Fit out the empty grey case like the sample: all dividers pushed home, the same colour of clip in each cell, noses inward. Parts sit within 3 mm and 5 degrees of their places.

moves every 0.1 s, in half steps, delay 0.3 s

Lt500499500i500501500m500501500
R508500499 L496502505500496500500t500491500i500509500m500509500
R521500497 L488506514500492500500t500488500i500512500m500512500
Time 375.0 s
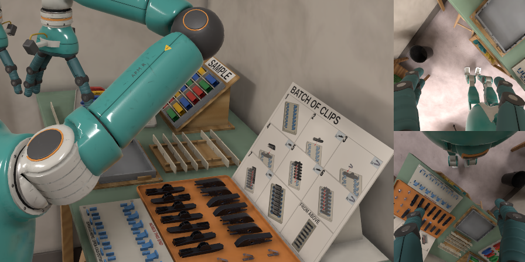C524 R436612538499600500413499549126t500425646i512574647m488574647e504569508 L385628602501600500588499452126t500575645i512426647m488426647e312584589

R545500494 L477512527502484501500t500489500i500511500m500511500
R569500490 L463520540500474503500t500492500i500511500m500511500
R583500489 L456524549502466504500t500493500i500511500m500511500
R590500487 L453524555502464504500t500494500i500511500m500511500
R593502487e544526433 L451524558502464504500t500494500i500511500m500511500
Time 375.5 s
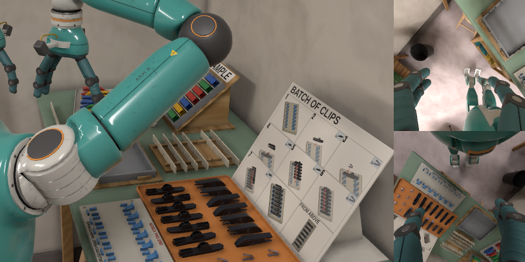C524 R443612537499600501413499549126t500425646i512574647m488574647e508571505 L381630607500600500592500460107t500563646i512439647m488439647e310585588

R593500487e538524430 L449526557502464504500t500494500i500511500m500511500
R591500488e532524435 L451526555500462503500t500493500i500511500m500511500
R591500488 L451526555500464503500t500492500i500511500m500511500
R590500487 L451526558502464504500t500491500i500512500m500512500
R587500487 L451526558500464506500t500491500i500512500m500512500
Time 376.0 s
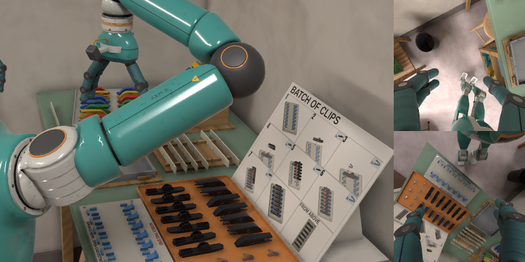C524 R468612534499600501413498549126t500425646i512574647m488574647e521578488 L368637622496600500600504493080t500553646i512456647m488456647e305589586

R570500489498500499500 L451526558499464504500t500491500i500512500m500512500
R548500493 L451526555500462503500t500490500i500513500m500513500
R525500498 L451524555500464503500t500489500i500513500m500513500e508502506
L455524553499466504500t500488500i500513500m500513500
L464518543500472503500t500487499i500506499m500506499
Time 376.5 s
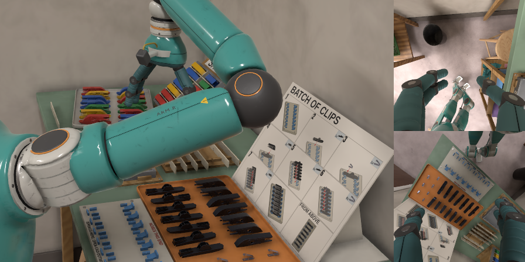C524 R490612531499600500413499548126t500425646i512574647m488574647e527585473 L354644637493600497596507528050t500540646i512473647m488473647e304592587

L474514530500482503500t500487499i500505499m500505499
L486508517502490501500t500487500
L495504506t500497499i500504499m500504499
Lt500489495i500511496m500511496
Lt500497499i500501500m500501500
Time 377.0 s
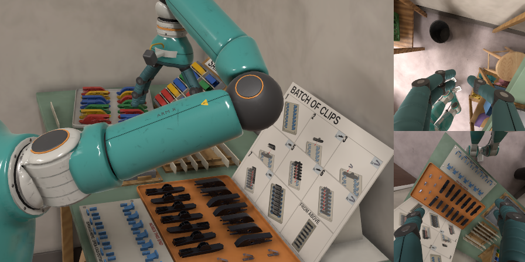C524 R492612531499600500413499549126t500425646i512574647m488574647e527585472 L344649649492600495586510551019t500522645i512486646m488486646e307594589

Lt500489497i500505498m500505498
Lt500501502i500495502m500495502
Lt500499500i500501500m500501500 B500501498
Lt500493497i500506498m500506498 B501505494
R500500500 Lt500502502i500497501m500497501 B501510489
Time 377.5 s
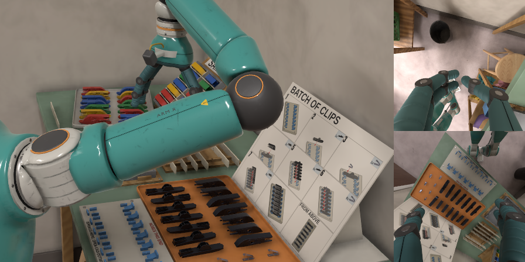C524 R492612531499600500413499549126t500425646i512574647m488574647e527585472 L344650649492600495585509551001t500510643i512492645m488492645e307594589

Li500495502m500495502 B502514483
B502519477
L500500500 B503523472
B504526468
B505530464
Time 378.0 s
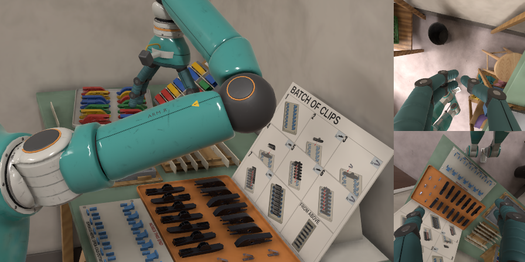C524 R491612530499600500415499552126t500425646i512574647m488574647e524585470 L347649653492600496587509548006t500512645i512489646m488489646e307594594

B505533461
B505534459
B505535457
B506537455
B506537455
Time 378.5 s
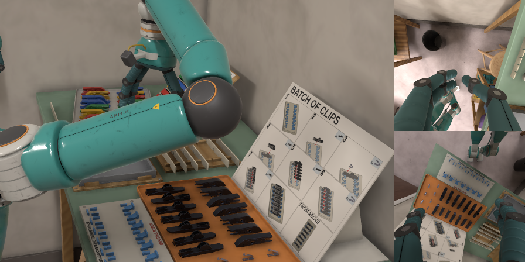C524 R484612526499600501422499563126t500425646i512574647m488574647e510585463 L358649668491600497593509536008t500513646i512488647m488488647e311594613

B506537455
B505535457
B505533459
B505532462
B504529465
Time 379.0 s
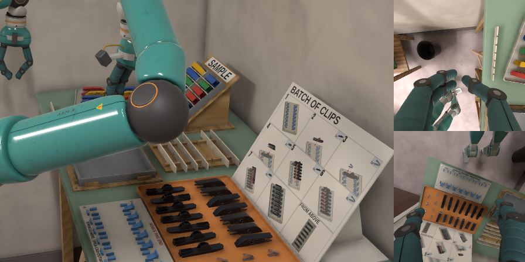C524 R475612523500600501434499575126t500425646i512574647m488574647e490585456 L375650684491600498598509519008t500513646i512488647m488488647e320594638

B504526468
B503522473
B502518478
B502514483
B501509489
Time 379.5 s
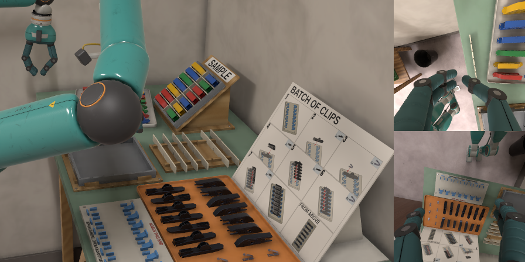C524 R468612521500600501445499583126t500425646i512574647m488574647e473585453 L391650695491600499599509506008t500513646i512488647m488488647e330594657

B501504495
hold
hold
hold
hold
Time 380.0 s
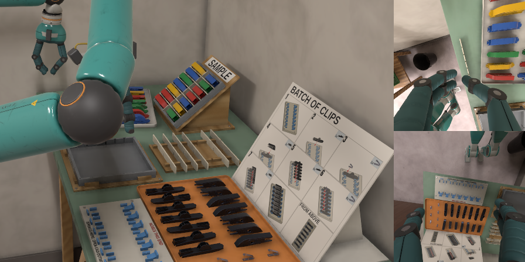C524 R466612521500600501449499586126t500425646i512574647m488574647e466585452 L396650698491600500600509502008t500513646i512488647m488488647e335594664

L497514500500494500500
L496528499500488500500
L493552499500480500500
L489570501500474500500
L487580502500470500500
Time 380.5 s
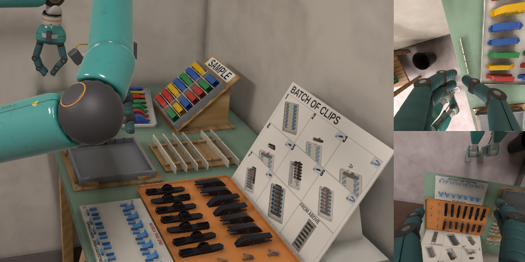C524 R466612521500600501449499586126t500425646i512574647m488574647e467585452 L396651697491600500599509505008t500513646i512488647m488488647e335594664

L489580501500470500500
L493568499500476500500
L496552499500484500500
L497534500
L498518499498498499500
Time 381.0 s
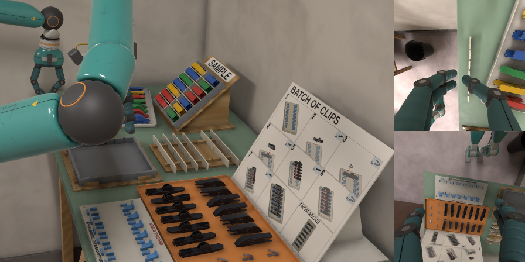C524 R466612521500600501449499586126t500425646i512574647m488574647e467585452 L394671697491600497595510529008t500513646i512488647m488488647e333599665

L500508500
hold
L500500500
hold
hold
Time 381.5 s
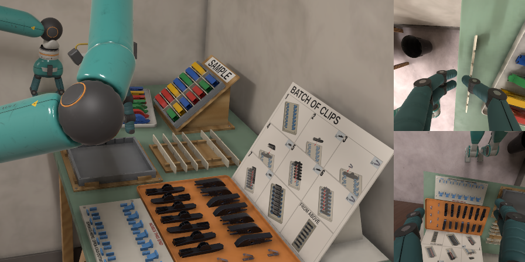C524 R466612521500600501449499586126t500425646i512574647m488574647e467585452 L393677697491600496594510534008t500513646i512488647m488488647e334601666

L506502500
L513504500
L523506498502502501500
L527508496
L523508498
L516506500
hold
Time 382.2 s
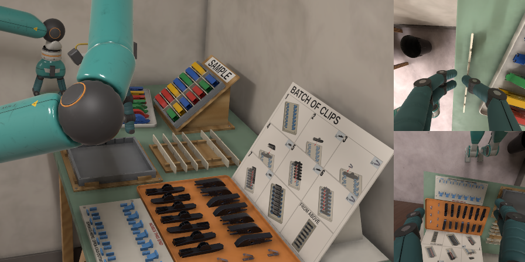C524 R466612521500600501449499586126t500425646i512574647m488574647e467585452 L396678697491600497594510533008t500513646i512488647m488488647e336601666

hold
L500500500
hold
L500502500500502500500
L500506500
L500512500e506498500
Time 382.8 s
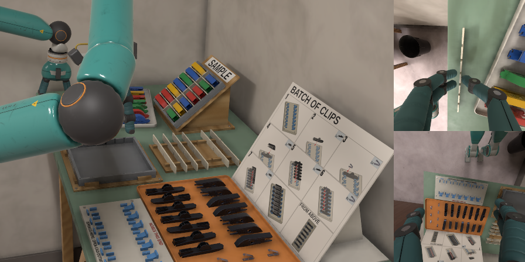C524 R466612521500600501449499586126t500425646i512574647m488574647e467585452 L399679697491600497594510533008t500513646i512488647m488488647e340602666

L500518500
L500520500
L498518499
L500510500
hold
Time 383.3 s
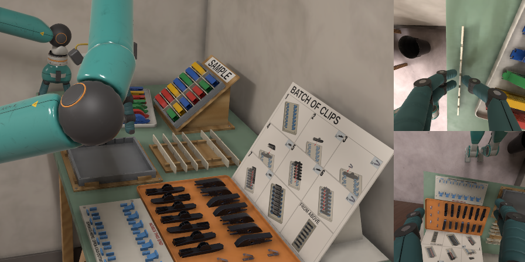C524 R466612521500600501449499586126t500425646i512574647m488574647e467586452 L399682697491600497594510532008t500513646i512488647m488488647e341602666

L500502500
hold
hold
Lt500496500i500504500m500504500
Lt500495500i500505500m500505500
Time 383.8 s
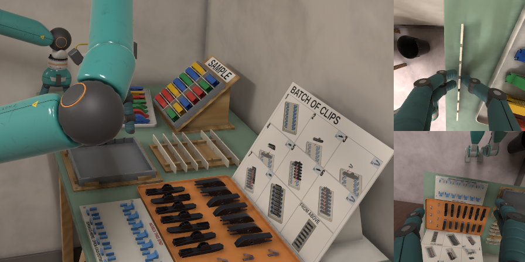C524 R466612521500600501449499586126t500425646i512574647m488574647e467585452 L399684697491600497594510532008t500513646i512488647m488488647e341603667

Lt500495500i500505500m500505500
Lt500495500i500505500m500505500
Lt500494497i500504498m500504498
Lt500483491i500512494m500512494
Lt500474483i500520488m500520488
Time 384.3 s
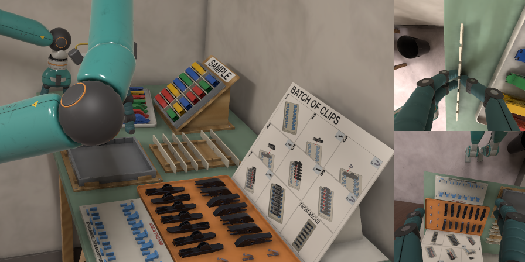C524 R466612521500600501449499586126t500425646i512574647m488574647e467586452 L399685697491600497594510532001t500509646i512491647m488491647e341603667

Lt500473482i500522488m500522488
L500498500t500473482i500522488m500522488
L500492500t500474483
L501482498
L501470498
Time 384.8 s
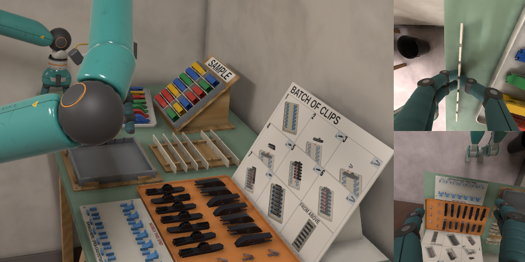C524 R466612521500600501449499586126t500425646i512574647m488574647e467586452 L399685697491600497594510532000t500507644i512493646m488493646e341603667

L501458498498502499500
L506456492500506500500
L514460478500512500500
L529474454500526500500
L544486433502540501500
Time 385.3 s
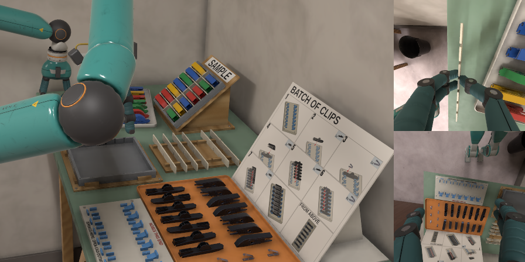C524 R466612521500600501449499586126t500425646i512574647m488574647e467586452 L400677696491600497595509531000t500507644i512493646m488493646e340601666

L556494416502548501500e529488496
L559498409502550501500
L559500406500552500500
L558500407501554498500
L559500409501554498500
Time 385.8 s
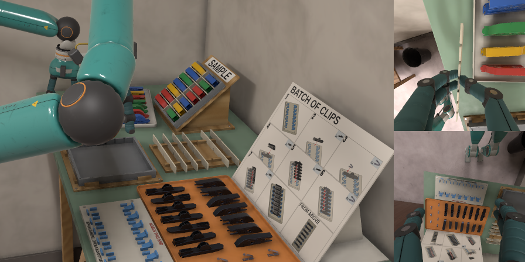C524 R466612521500600501449499586126t500425646i512574647m488574647e467585452 L410672680490600501600510499000t500507644i512493646m488493646e343599666

L559500409501552498500e561492487
L559500406501552498500
L559500406501552498500
L558500407501552498500
L559500409500552497500
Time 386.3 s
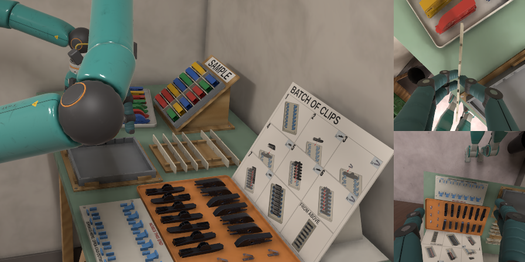C524 R466612521500600500449499586126t500425646i512574647m488574647e467585452 L427672655493599508587510451000t500507644i512493646m488493646e357598663

L558500410500552497500
L557500412500552497500e568498463
L548506425500544497500
L536512442500532497500
L520516467500520500500
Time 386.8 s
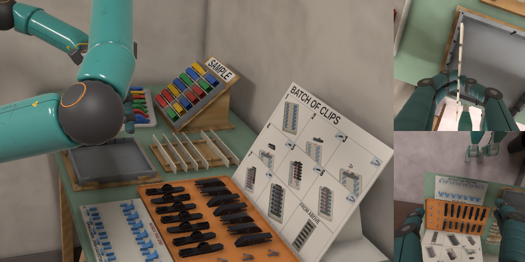C524 R466612521500600501449499586126t500425646i512574647m488574647e467585452 L443672629499599511553510416000t500507644i512493646m488493646e376598657

L509512487
hold
L500502500498500499500
hold
hold
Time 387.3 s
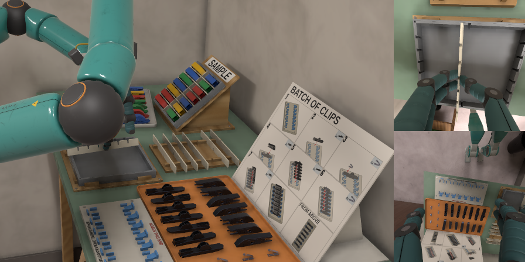C524 R466612521500600501449499586126t500425646i512574647m488574647e467585452 L450675619502599511534510406000t500507644i512493646m488493646e387600651

hold
L504500498503500500500
L508500497
L511502496503500500500
L511502496
L511502496503500503500
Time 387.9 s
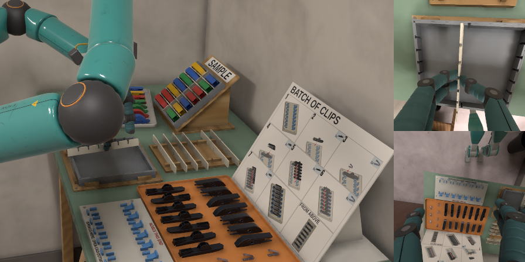C524 R466612521500600501449499586126t500425646i512574647m488574647e467585452 L450675619502599511534510406000t500507644i512493646m488493646e387600651

L513500498504502501500
L510504498
L504506498
L500508500
L500510500
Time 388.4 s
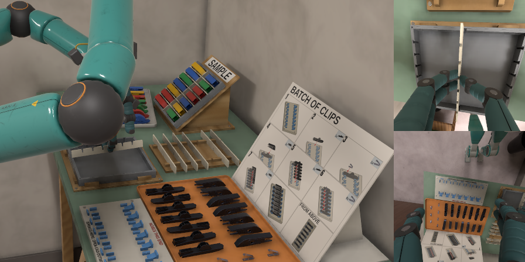C524 R466612521500600501449499586126t500425646i512574647m488574647e467585452 L453675618502599514533513407000t500507644i512493646m488493646e390600648

L500510500
L497508500499500502500
L496506499
L497504500500500503500
L500504500500500503500
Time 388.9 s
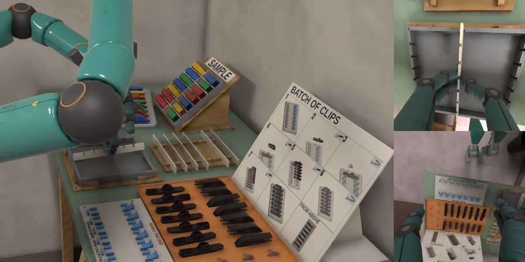C524 R466612521500600501449499586126t500425646i512574647m488574647e467585452 L454677618502599514533513406000t500507644i512493646m488493646e391601648

L500508500499500504500
L500510500
L503510500497500503500
L503510500497500503500
L502510501500500503500
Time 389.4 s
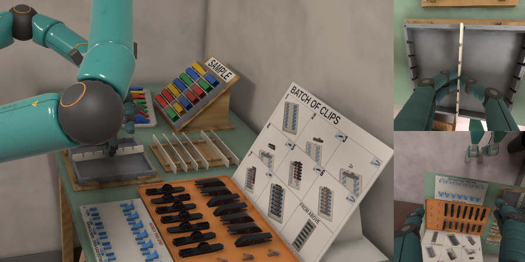C524 R466612521500600501449499586126t500425646i512574647m488574647e467585452 L454679617500599514533513406000t500507644i512493646m488493646e392602647

L502510501500500503500
L500508500
L500506500
L500504500
hold
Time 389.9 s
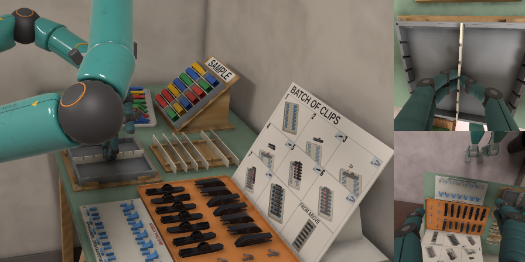C524 R466612521500600501449499586126t500425646i512574647m488574647e467585452 L454682618497599513532513406000t500507644i512493646m488493646e393604647

Lt500475484i500523487m500523487
hold
Lt500485492i500513494m500513494
Lt500499500i500501500m500501500
Lt500501500i500499500m500499500
Lt500502500i500497500m500497500
Lt500503499i500497499m500497499
Li500498500m500498500
hold
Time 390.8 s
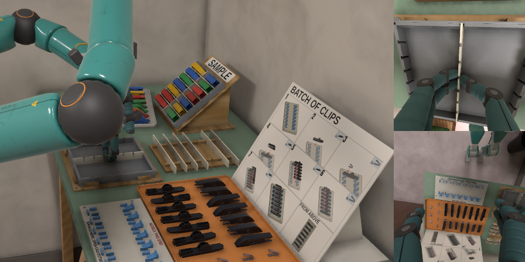C524 R466612521500600501449499586126t500425646i512574647m488574647e467585452 L454682618497599513532513406000t500509645i512491647m488491647e393605646

hold
L500498500
L500492500
L500480500t500501501
L500470500i500499500m500499500
L500462500t500502501
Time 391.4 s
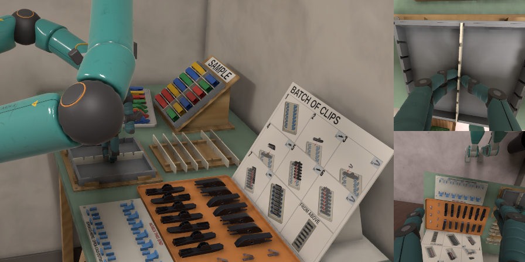C524 R466612521500600501449499586126t500425646i512574647m488574647e467585452 L454682618496599513532513406005t500511644i512489646m488489646e393605647

L500458500
L500460500
L500470500
L500484500
L502494501
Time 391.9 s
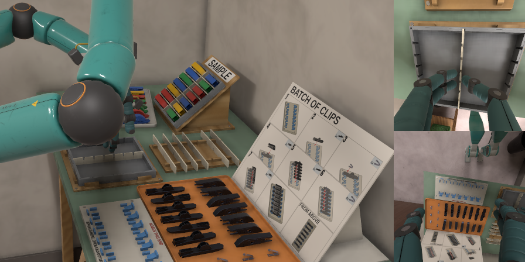C524 R466612521500600501449499586126t500425646i512574647m488574647e467585452 L454673617497599512532513406008t500513645i512488646m488488646e392601647

hold
L500500500
hold
B500500499
B501503496
B501507490
B502511484
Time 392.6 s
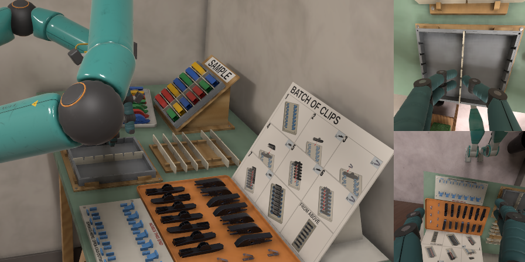C524 R466612521500600501449499586126t500425646i512574647m488574647e467585452 L454670618497599512532513406008t500513645i512488646m488488646e392599647

B503515479
B504519475
B505522470
B505525465
B506528461
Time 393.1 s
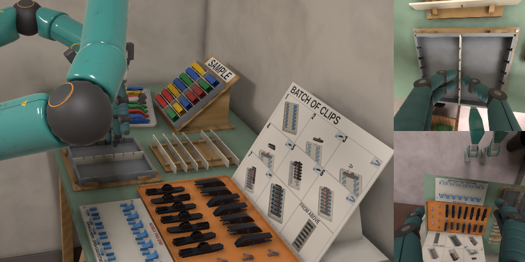C524 R464612520500600501453499588126t500425646i512574647m488574647e462585451 L456670617497599513528513405008t500513645i512488646m488488646e396599649

B507531458
B508533455
B508534452
B508536450
B508537448
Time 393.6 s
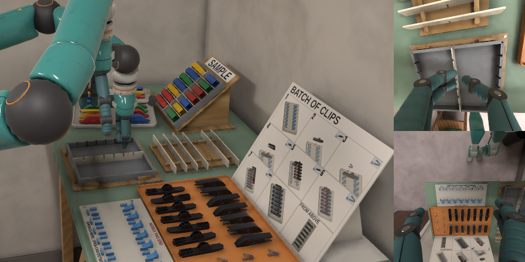C524 R458612518500600501465499594126t500425646i512574647m488574647e447585451 L464670616499599513515513402008t500513645i512488646m488488646e408599656

B509537447
B509538447
B509538448
B508537449
B508535450
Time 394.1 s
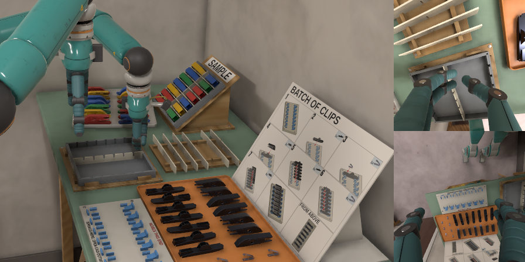C524 R450612518500600501484499599126t500425646i512574647m488574647e425585454 L474670612501599513496513401008t500513645i512488646m488488646e426599662

B508534451
B507533454
B507531458
B506528461
B505525465
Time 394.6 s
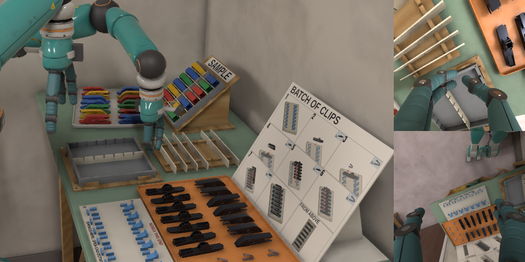C524 R441612519500600501503499600126t500425646i512574647m488574647e405585461 L483670607504599512477513404008t500513645i512488646m488488646e446599665

B505522469
B504519474
B503516479
B502512484
B501507489
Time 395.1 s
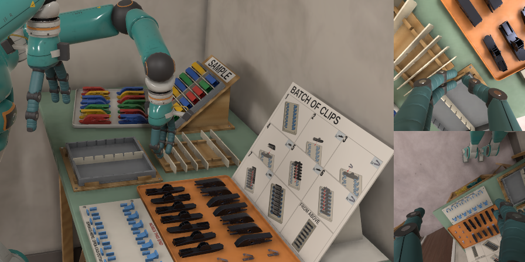C524 R435612521500600501517499599126t500425646i512574647m488574647e391585468 L489670602505599512463513408008t500513645i512488646m488488646e461599664

B501503495
hold
hold
hold
hold
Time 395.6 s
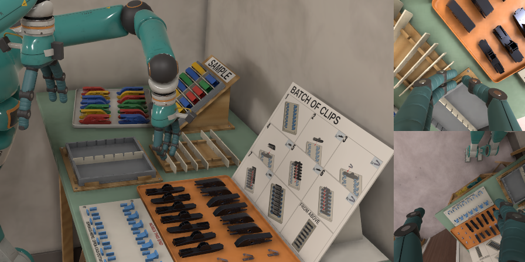C524 R433612522500600501522499597126t500425646i512574647m488574647e386585472 L491670600506599511458513410008t500513645i512488646m488488646e466599664

L505500507500490500500
L513502516500480500500
L522504529500464500500
L529502540500448500500
L535502545499440502500
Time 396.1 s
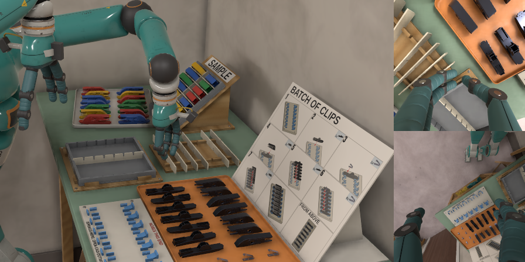C524 R433612521500600501522499597126t500425646i512574647m488574647e386585472 L492670601506599512463513408008t500513645i512488646m488488646e466599664

L536504547499438502500
L535504548500436500500
L535504548500436500500
L537504550500438500500
L537504550500438500500e496498517
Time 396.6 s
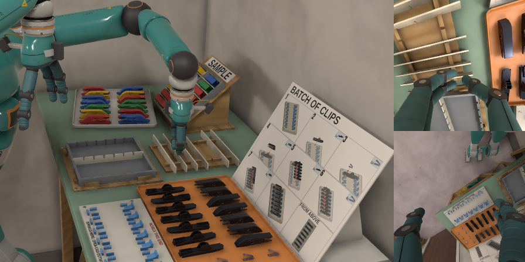C524 R433612522500600501522499597126t500425646i512574647m488574647e386585472 L500671612499599512513512402008t500513645i512488646m488488646e466600670

L535502548500436497500
L536502547500436497500
L535504548500438500500
L537504550500438500500
L537504550500438500500
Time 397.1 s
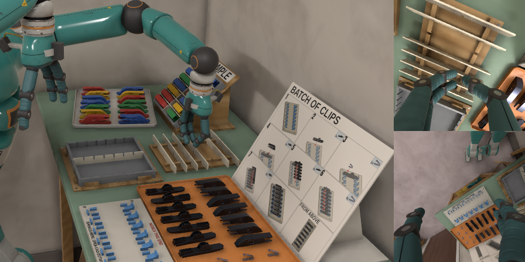C524 R433612521500600501522499597126t500425646i512574647m488574647e386585472 L510672625493599508567511426008t500513645i512488646m488488646e465601675

L535504548500438500500
L535502548501436498500
L535504548500436497500
L535504548500438497500
L534506547501442498500
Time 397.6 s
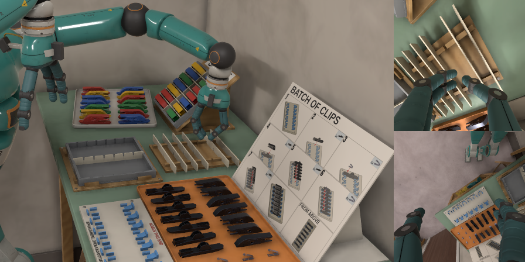C524 R433612521500600501522499597126t500425646i512574647m488574647e386585472 L520673639489599503597511476008t500513645i512488646m488488646e464604679

L526512538500454500500
L518518526500468500500
L511516512501482498500
L503514503
L500508500
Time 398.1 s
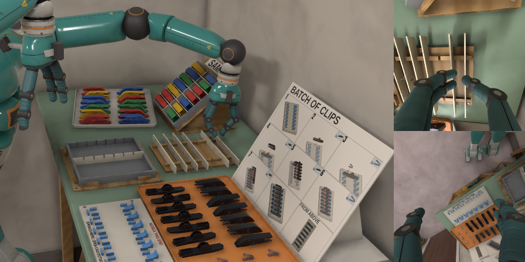C524 R433612521500600501522499597126t500425646i512574647m488574647e386585472 L528675651490599497596510527008t500513645i512488646m488488646e464607680

L500504500500500500500
L500500500
hold
hold
hold
L502506501
